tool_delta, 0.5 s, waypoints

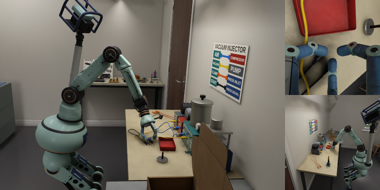R 89 605 1275, 33 75 -57, -56 -33 -76, 20, tips 0 -18 133, 16 9 133, -16 9 132. Base. Camera 1439, 1 25 97, 100 -4 0

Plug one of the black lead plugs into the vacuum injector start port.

R477486500500500500501t500500499i500500500m500500500 B500500500
